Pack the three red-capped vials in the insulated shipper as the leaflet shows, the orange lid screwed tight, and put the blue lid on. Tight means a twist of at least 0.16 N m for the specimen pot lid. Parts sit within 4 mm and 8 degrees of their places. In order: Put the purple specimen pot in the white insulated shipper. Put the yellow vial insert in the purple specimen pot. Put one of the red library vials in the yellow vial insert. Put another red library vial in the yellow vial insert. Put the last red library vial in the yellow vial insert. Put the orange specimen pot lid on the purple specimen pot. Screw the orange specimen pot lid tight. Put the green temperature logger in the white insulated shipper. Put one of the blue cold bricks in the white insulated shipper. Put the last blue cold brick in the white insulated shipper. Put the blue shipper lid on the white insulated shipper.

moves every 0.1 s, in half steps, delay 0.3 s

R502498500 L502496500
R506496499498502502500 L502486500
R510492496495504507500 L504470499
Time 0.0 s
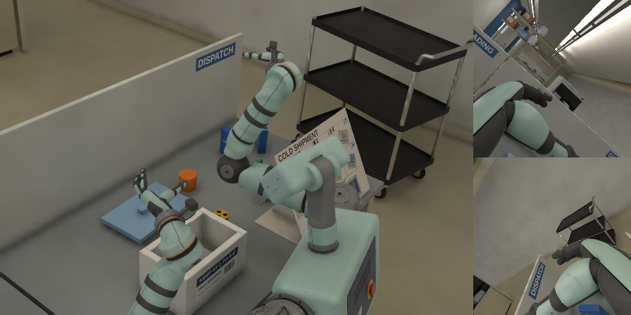C533 R530667638428507569569515571081t513490603i518589604m503590605e519730586 L476701527521492597597509480081t513510603i518411604m503411605e469769446

R513486496490508514500 L504446497
R519482495485512519500 L504424497
R523480492482514523500 L504416499
R525480492480516524500 L504424499
R525478494480516524500 L504440497
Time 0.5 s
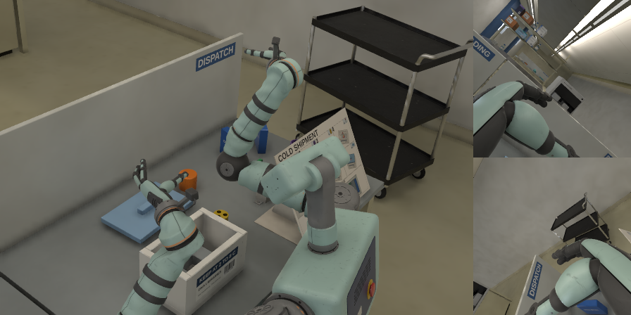C533 R532666638430506572571524567081t513490603i518589604m503590605e518727585 L476693527521492597597509480081t513510603i518411604m503411605e466762447

R523478494482516525500 L502456498
R523478494482516525500 L502474500
R525478494480516524500
R525478494480516524500 L504496499
R523478494482516525500e513454483
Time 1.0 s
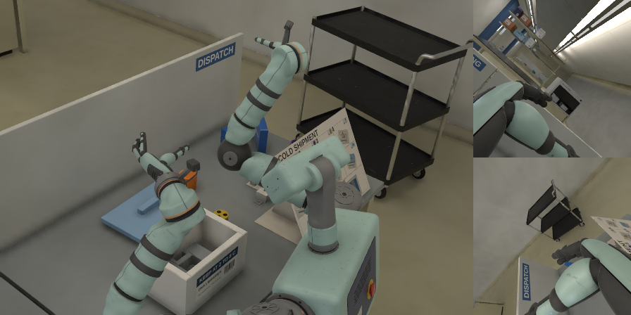C533 R538660636440505580570552549081t513490603i518589604m503590605e518714579 L476677527521492597597509480081t513510603i518411604m503411605e462744450

R521480494484514523500e514460487
R520482497485512519500e513462481
R516486497488510514500e511468482
R511488496492506510500e507478483
R508492497497504505500e502492489
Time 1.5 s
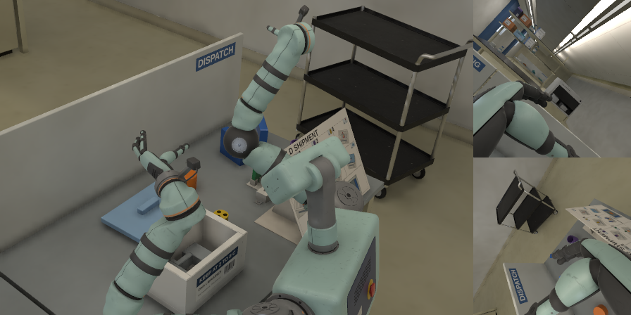C533 R545656635451509587562574527081t513490603i518589604m503590605e522701573 L476676527521492597597509480081t513510603i518411604m503411605e461743450

hold
hold
hold
R504498499
hold
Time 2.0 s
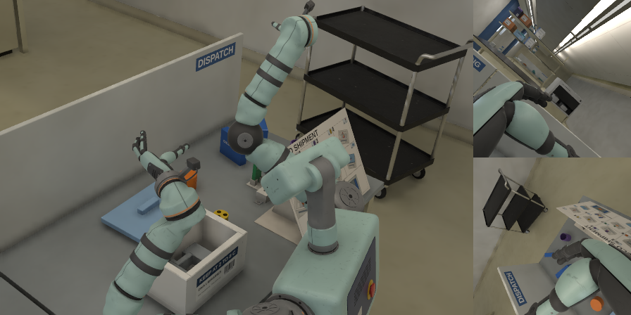C533 R546654635455511588558579520081t513490603i518589604m503590605e524695570 L476676527521492597597509480081t513510603i518411604m503411605e461743450

hold
R506496499 L506494497
hold
hold
hold
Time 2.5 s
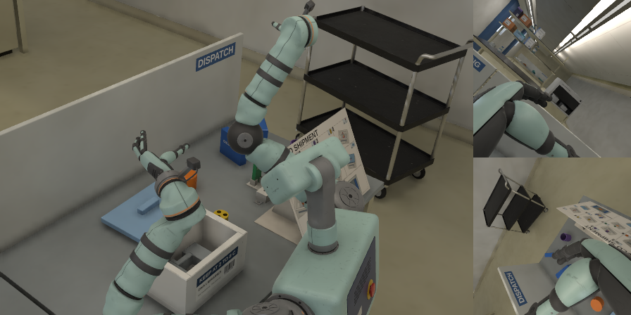C533 R547654635454511588558579521081t513490603i518589604m503590605e524695570 L476676527521492597597509480081t513510603i518411604m503411605e461743450

R504494499 L504494499
R506486497500500502500e504490497 L506484499e504488487
R510474496e505478495 L508472497500500502500e509468472
R511462496e509468492 L509460494e514458465
R510452496e511462492 L510452496e515450469
R504446497e515454493 L506446499e516444473
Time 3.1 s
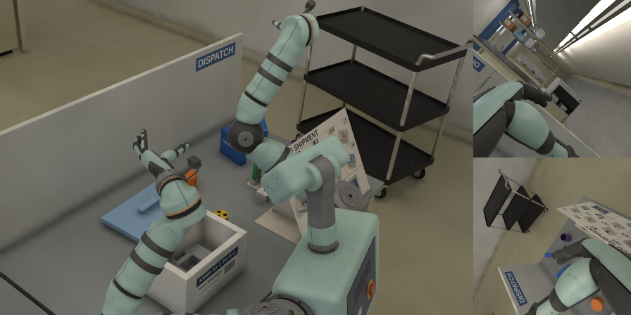C533 R547652635454510588558579521081t513490603i518589604m503590605e525693570 L476675526521492597597509480081t513510603i518411604m503411605e462740449

R500450500e513458494 L500450500500500500500e515450479
R500456500e509464494 L500456502e513458483
R500460502e507466495 L500460500e514460485
R502460502e507466495 L500460500e514462487
R502460500e508466497 L502458500e512460490
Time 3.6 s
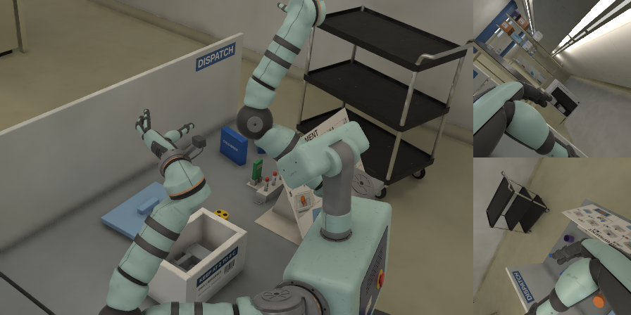C533 R549639634454510588557579521081t513490603i518589604m503590605e529681567 L478661526521492597597510479081t513510603i518411604m503411605e466725441

R502460500e508466497 L504458499e510460490
R502462500e508468497 L502462500e511464492
R500464500e506468497 L500464502e511466494
R500462502e506466497 L500462502e511462492
R500460502e508464497 L500460500e511460492
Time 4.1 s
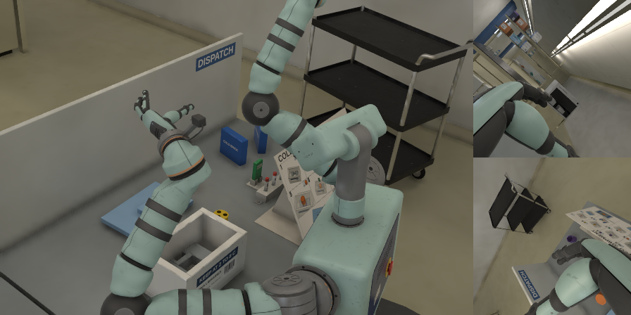C533 R548628634454510588558579521081t513490603i518589604m503590605e531671566 L478650526521492597597510479081t513510603i518411604m503411605e469713437

R502462500e506466497 L502462500e509464494
R502462500e506466497 L502462502e509464494
R500466502e504470497 L500466502e509464492
R498476502e498478500 L500476500500500498500e508474490
L500488500e505488495
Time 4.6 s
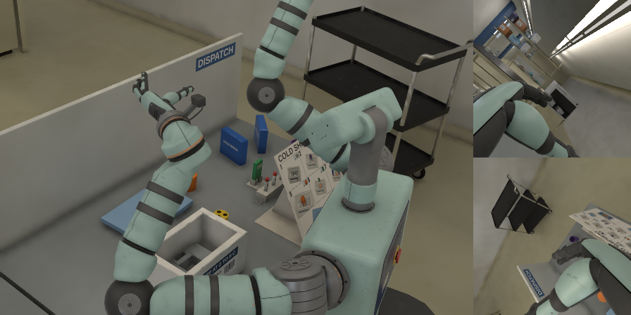C533 R548618634454510588558579521081t513490603i518589604m503590605e533661565 L477640526521492597597510479081t513510603i518411604m503411605e472702435

Le502496498
R500500500
hold
L504496499
hold
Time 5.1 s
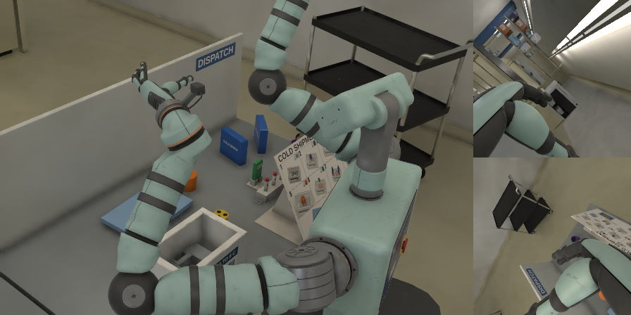C533 R547613635454510588558579521081t513490603i518589604m503590605e533656565 L477636526521492597597509479081t513510603i518411604m503411605e474696433

B498495506
B494484520
R509498505498500500500 B489471537
B485461551
B483454560
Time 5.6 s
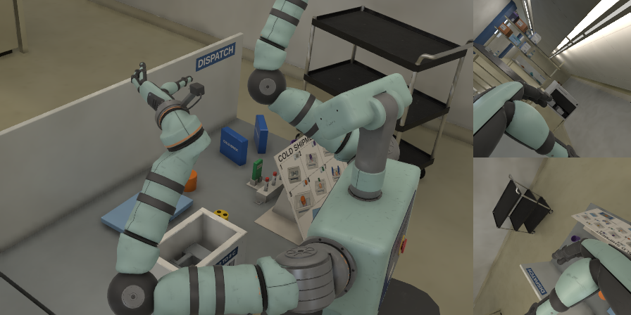C533 R546613634454510588558579521081t513490603i518589604m503590605e533656565 L476636526521492598598509480081t513510603i518411604m503411605e475696433

B482451563
B483454559
B486462549
B490473536
L487500486 B494486519
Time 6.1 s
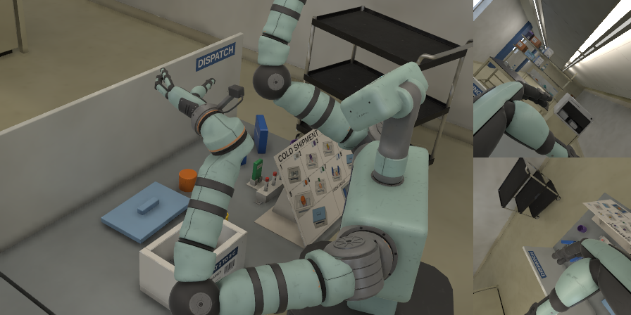C533 R537613643437511577552579531081t513490603i518589604m503590605e536656571 L490635522501492600600510499081t513510603i518411604m503411605e504696430

hold
hold
hold
hold
hold
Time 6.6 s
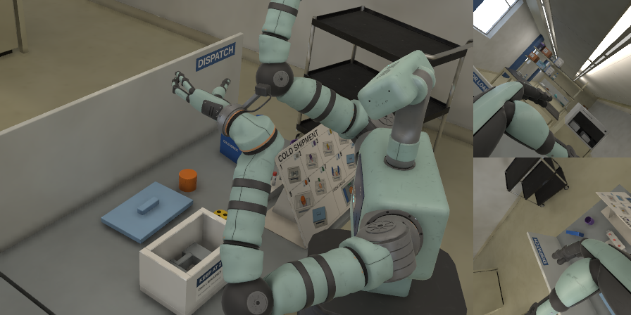C533 R528614646429511570549579537081t513490603i518589604m503590605e537656574 L495635521490492599599509511081t513510603i518411604m503411605e522697430

hold
hold
hold
hold
hold
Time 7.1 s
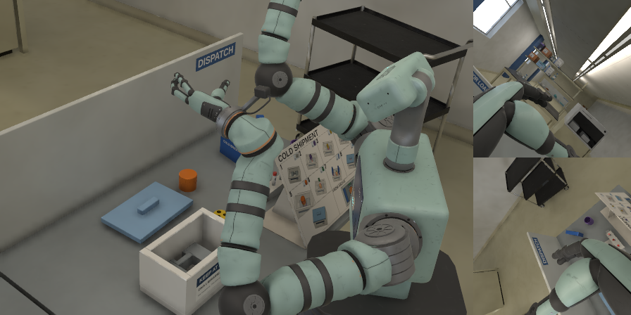C533 R529613645429511570548579537081t513490603i518589604m503590605e538656574 L496635520490492599599509511081t513510603i518411604m503411605e522696430

R506494501
R512486508505500503500
R517472515511500506500e498502525
R522454521520500509500e498504545
R528438523528502511500e500502559
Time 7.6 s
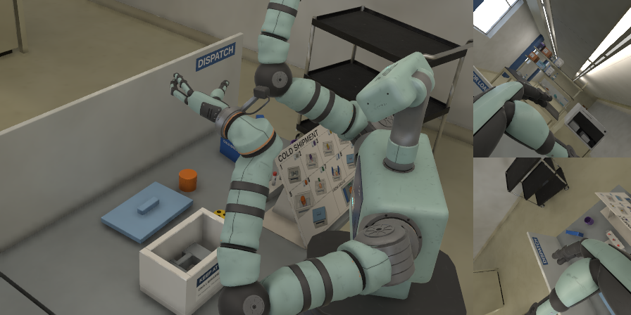C533 R528613645429511570549579537081t513490603i518589604m503590605e538655574 L495635520490492599599509511081t513510603i518411604m503411605e522696430

R532424521536502510500e504504572
R533412513545500504500e511504585
R527406503554500497500e519508598
R511410492560500485500e526514605
R483426485562500471500e538518613
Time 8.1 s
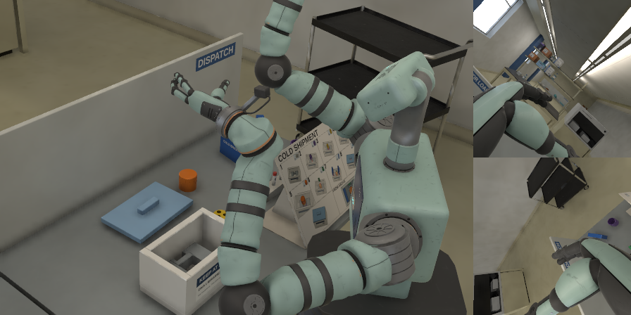C533 R534598650430490570543573553081t513490603i518589604m503590605e538655587 L495635520490492599599509511081t513510603i518411604m503411605e522696430

R453452486561498455500e553522621
R422492497554498438500e567526618
R396542522543498421500e580528612
R387596560527500410500e595526605
R402652600509504403500e610526597
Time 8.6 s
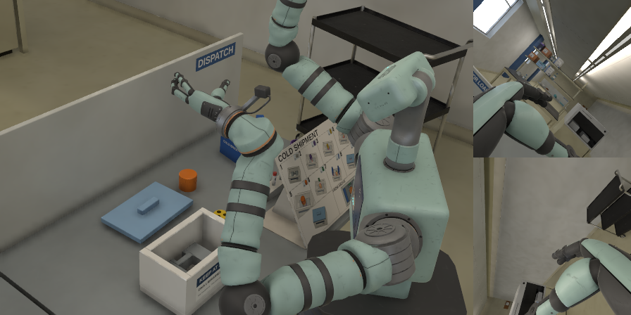C533 R532577647425469558552524582081t513490603i518589604m503590605e547658617 L495635520490492599599509511081t513510603i518411604m503411605e522696430

R439700639489506400500e620528583
R492736664471512402500e625522566
R554754669456520410500e626516547
R613754659444526421500e623512531
R657738633436530434500e615510517
